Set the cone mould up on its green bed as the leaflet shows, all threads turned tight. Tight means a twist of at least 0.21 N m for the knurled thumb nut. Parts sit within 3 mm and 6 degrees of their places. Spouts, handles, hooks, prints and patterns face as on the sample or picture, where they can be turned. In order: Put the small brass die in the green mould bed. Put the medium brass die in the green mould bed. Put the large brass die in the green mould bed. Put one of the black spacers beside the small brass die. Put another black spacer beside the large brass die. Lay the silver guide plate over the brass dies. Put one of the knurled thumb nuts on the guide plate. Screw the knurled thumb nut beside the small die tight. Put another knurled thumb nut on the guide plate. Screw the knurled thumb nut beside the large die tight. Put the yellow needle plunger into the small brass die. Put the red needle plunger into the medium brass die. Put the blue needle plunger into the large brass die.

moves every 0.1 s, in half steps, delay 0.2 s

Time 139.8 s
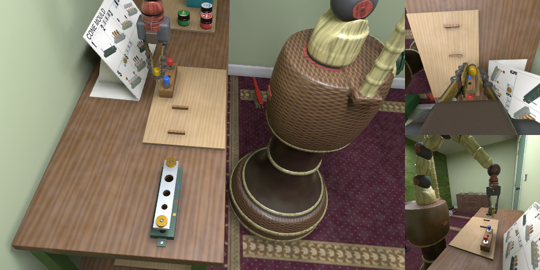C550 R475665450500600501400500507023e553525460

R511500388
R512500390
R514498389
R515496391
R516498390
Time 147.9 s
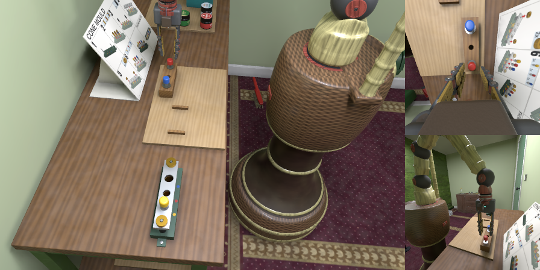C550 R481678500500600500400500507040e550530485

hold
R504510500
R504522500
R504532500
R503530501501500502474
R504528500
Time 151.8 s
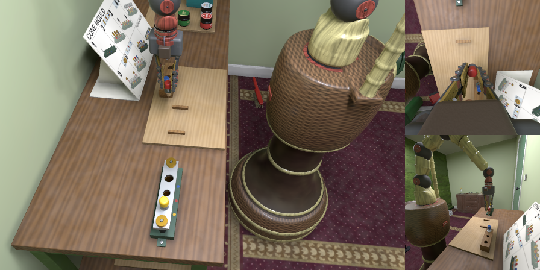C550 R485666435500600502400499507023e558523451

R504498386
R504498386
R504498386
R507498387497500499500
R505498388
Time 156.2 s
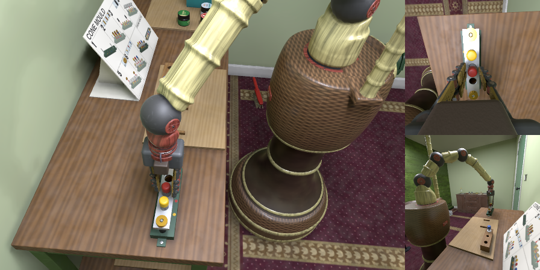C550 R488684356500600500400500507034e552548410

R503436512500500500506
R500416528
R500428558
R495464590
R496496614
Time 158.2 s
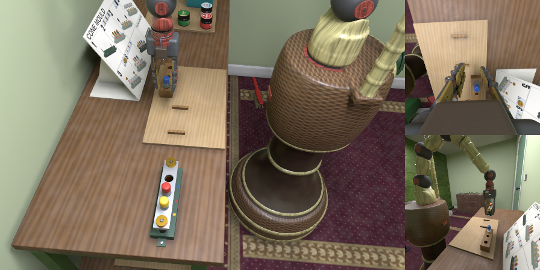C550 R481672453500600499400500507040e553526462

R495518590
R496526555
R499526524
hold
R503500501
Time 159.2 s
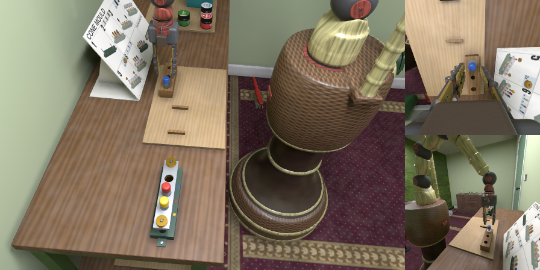C550 R480679472500600500400500507040e549530471

R503530503501500502474
R503526501
R503520501
R503512501
Re480506504
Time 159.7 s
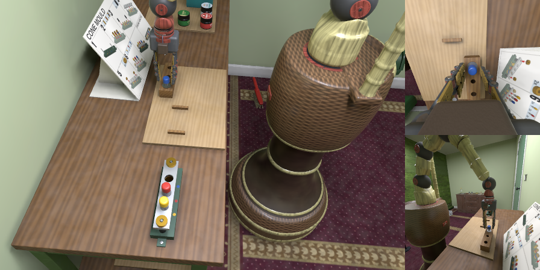C550 R480688472500600500400500507040e545534471

hold
hold
hold
hold
hold
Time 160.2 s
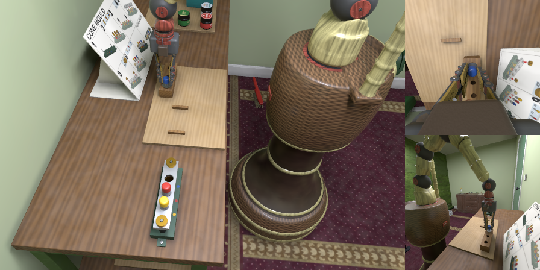C550 R480688472500600500400500507023e545534471

hold
R503474501
R503450501
R501418502
R502404495
R503412464
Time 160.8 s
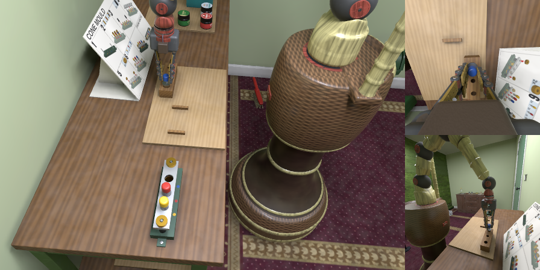C550 R480682472499600500400499507023e549529471

R508438428499500498500
R508468400
R508488389
R509498389
R510498390
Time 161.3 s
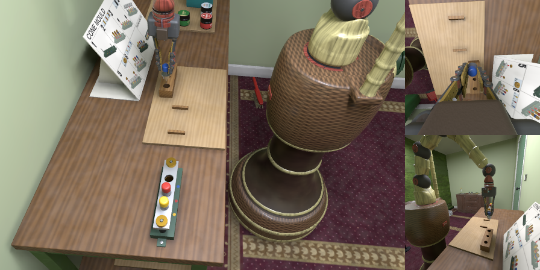C550 R482666453500600501400500507023e556522461

R510498390
R512498390
R512500390
R510500390
R508498391
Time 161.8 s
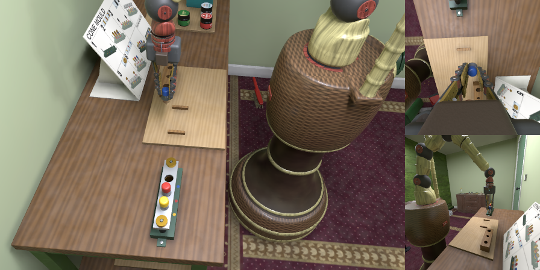C550 R484666424500600501400500507023e557524447

R510498390
R510498390
R512498390
R510498390
R510500390
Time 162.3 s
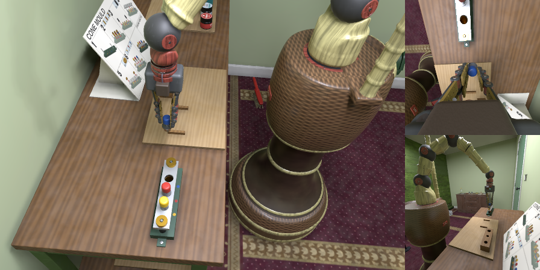C550 R487667398500600501400500507023e557528433

R508502396
R509508408
R506518439
R504526473
R503520497
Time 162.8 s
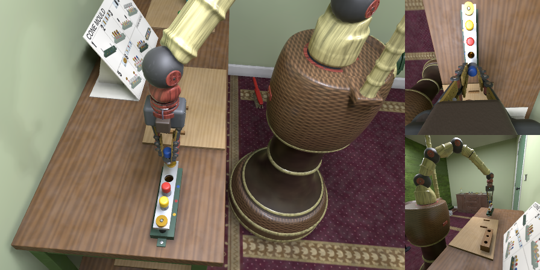C550 R489670369500600501400500507023e556535420

hold
hold
hold
R503514501
R502530499
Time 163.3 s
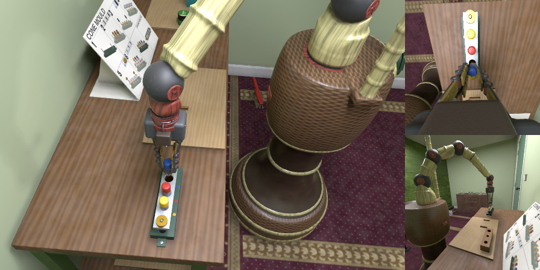C550 R489673369500600500400500507023e555537419

R503532501
R501520502498500501500
R501512504
R504514505
R503516503
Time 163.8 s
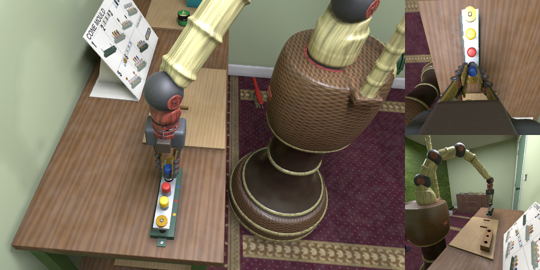C550 R489679368500600500400500507023e553541417

R503518501
hold
R503500501
hold
hold
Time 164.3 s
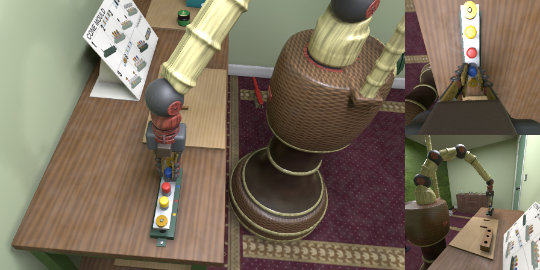C550 R489683368500600500400500507023e552543416

R503498503500500500511
hold
hold
hold
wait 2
R501482502
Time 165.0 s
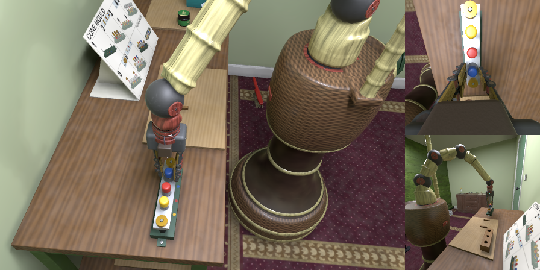C550 R489684369500600500400500507034e552543416

R501462502
R506432504500500500540
R514408509500500500540
R529398519500500500540
R548406533500500500540
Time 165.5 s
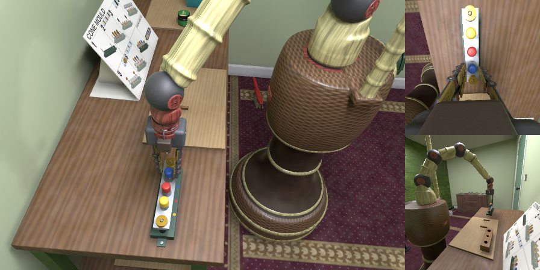C550 R490672369500600500400500507034e556535420

R552426538499500498540
R542446530499500498540
R524470518501500497540
R510488509502500499540
R503496503502500499535
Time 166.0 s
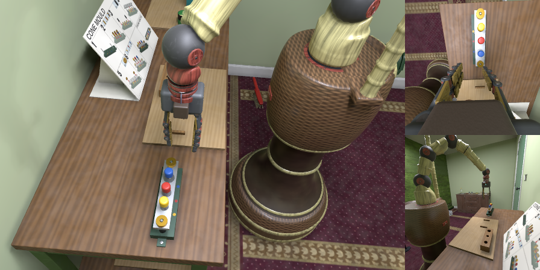C550 R500655376500600499400500507065e567522428

hold
hold
R503496503
hold
hold
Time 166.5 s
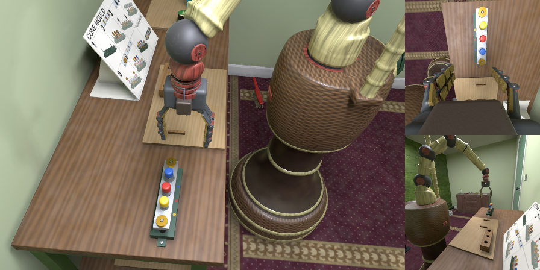C550 R500655376500600500400500507100e568522428

hold
hold
hold
hold
hold
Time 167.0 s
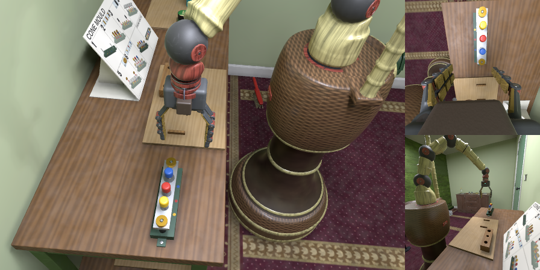C550 R500655376500600500400500507100e568522428

hold
hold
hold
hold
hold
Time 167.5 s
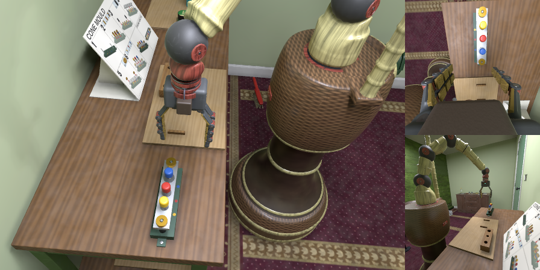C550 R500655376500600500400500507100e568522428

done
